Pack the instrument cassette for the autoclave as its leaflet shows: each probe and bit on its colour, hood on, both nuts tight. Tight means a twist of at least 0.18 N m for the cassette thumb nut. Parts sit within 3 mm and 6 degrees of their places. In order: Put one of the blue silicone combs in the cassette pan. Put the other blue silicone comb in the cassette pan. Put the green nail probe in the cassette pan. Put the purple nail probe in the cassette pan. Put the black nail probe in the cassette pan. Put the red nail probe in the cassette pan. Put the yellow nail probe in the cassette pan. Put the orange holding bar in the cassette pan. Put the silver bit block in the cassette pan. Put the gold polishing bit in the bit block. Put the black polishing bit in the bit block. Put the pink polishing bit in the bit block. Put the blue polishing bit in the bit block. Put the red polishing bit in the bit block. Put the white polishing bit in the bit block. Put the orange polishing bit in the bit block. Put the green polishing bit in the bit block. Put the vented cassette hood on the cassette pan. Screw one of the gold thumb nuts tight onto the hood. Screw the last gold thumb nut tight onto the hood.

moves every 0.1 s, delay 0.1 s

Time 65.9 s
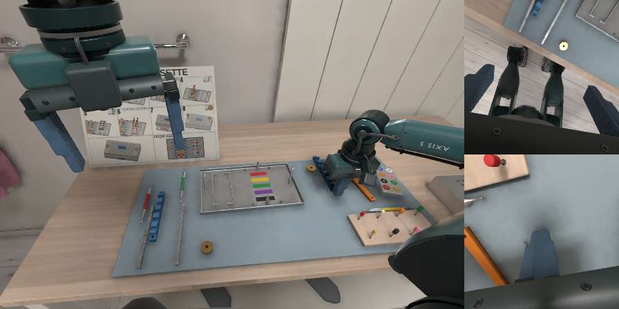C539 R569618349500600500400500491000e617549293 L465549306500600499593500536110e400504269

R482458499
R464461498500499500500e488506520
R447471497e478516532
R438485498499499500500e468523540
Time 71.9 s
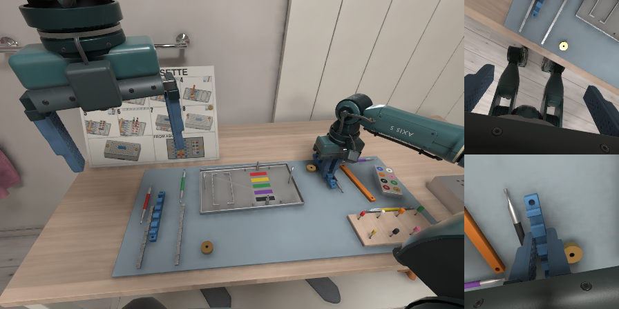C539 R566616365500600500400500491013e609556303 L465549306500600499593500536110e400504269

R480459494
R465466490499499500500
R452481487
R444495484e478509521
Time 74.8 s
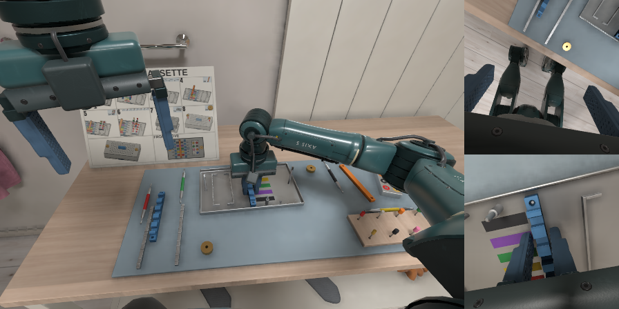C539 R509621351500600500401500488019e579569323 L459547302500600500592500540110e392505262

R495476499500511500500 L446519470500487500500e456517455
R490471498500522500500 L444523469500485500500e459520449
R479471497500534500500 L444525468500483501500e463524446
R470476496500542500500e472490513 L444525468499482501500e468528443
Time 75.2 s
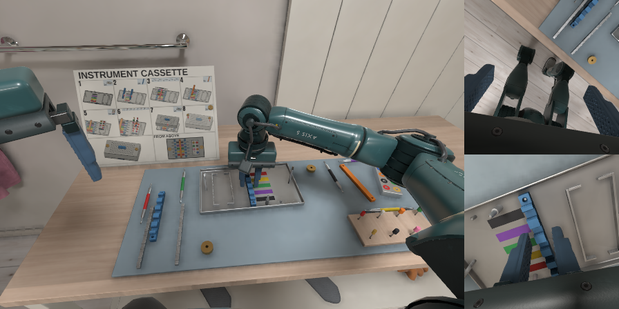C539 R506610351500600501401500512026e574567326 L436555289501600500581499558110e374514241

R466483496499546500500e469487514 L443525468499481500500e475532440
R466489496499546500500e470487512 L444525469500481500500e482535438
R467493496500547500500e469492509 L445524468500481501500
R467495496500547500500e470492507 L444524468499481501500
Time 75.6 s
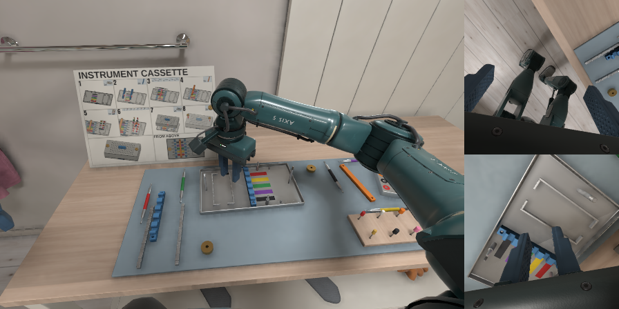C539 R491603349500600500431500572026e561562331 L411566275501600500562499579110e365529213

R468497496500547500500e471493505 L444525468499483501500
R469497497501546500500e471497503 L445525469499484501500
R469498496501547500500 L448527471500486501500
R469498496500547500500 L455528475499489501500
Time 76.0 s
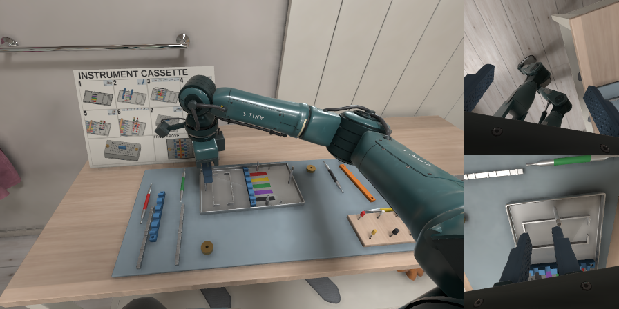C539 R477602347501600500494500600026e548560332 L387577262501600500540499592110e369544189

R468498496500546501500e470493500 L469526483499492501500
R467498496500546500500e470489499 L482522491500495501500
R466500496500546500500e467495496 L492512496
R465504496501546500500e465503492
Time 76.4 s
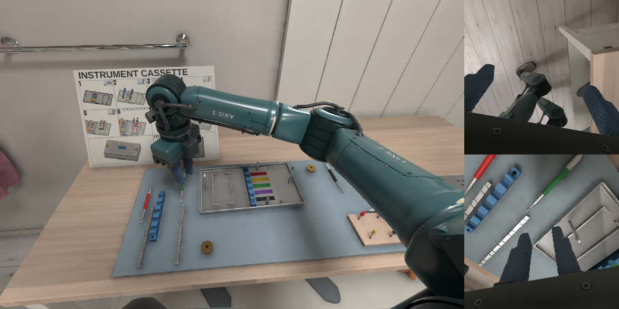C539 R463601345501600499560500580026e534558331 L376587255500600500530500595110e372548181

R465513496501546500500
R467520496500543500500
R478523497500533501500
R490521498501522501500
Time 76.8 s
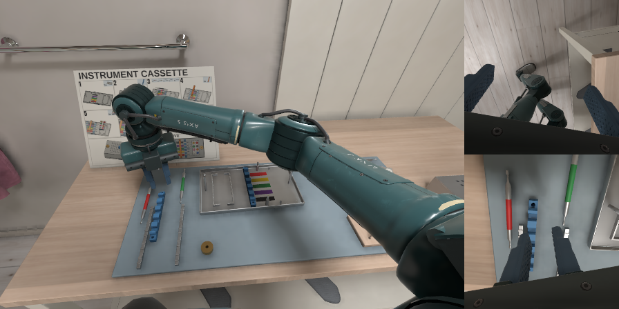C539 R448608343501600499596500527026e520562327 L375588255500600500530500595110e373548181

R498513500501511500500
hold
L500501500
R500500500500500500500
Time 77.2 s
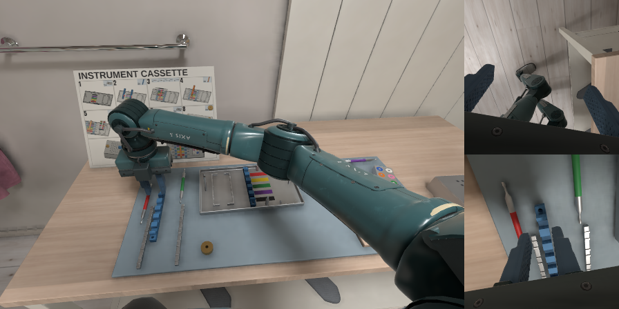C539 R447612343501600500599499512026e520563326 L375588255500600500530500595110e372548181

R500502500
R501511501500502500500
R502519502500503501500
R502518502
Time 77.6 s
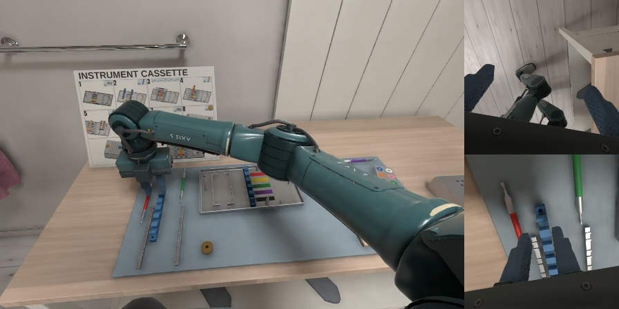C539 R447615343500600500599500510026e520565325 L375588255500600500530500595110e373548181

R501512501
R500509500
R500508500500500500474
R500505500
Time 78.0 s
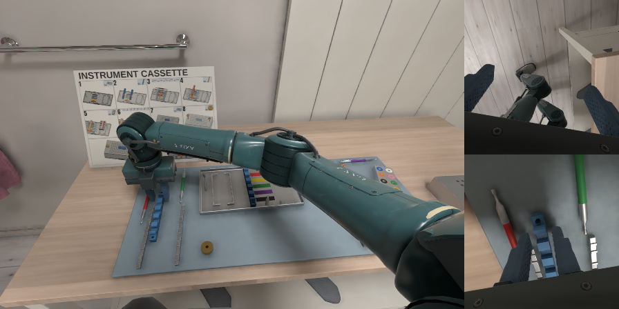C539 R448621344500600500600500509025e521567325 L375588255500600500530500595110e373548181

hold
hold
R500499500
R500491500
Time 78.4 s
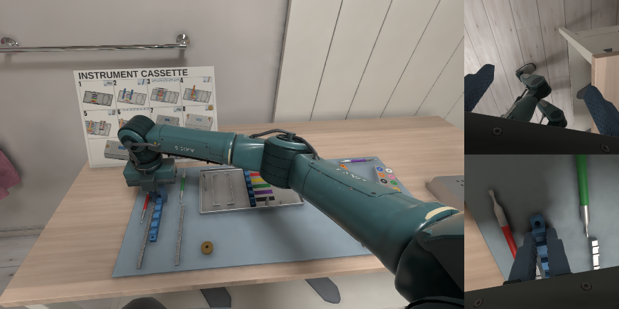C539 R448622344500600500600500509013e521568325 L375588255500600500530500595110e372548181

R501479500
R505466501
R511457504
R525456509
